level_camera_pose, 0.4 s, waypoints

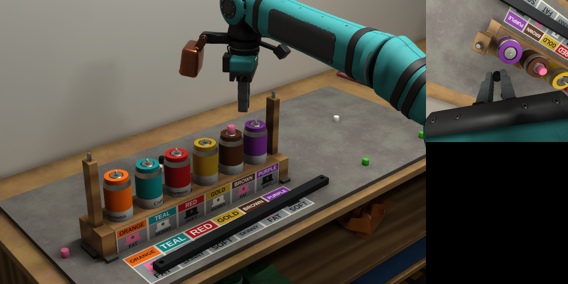R 63 554 1302, 0 100 0, -19 0 -98, 14. Base. Camera 738, 0 44 90, 100 1 0
R516638575500600500481500402014 B500500500

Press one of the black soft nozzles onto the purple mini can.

R522635566500600500481500402000
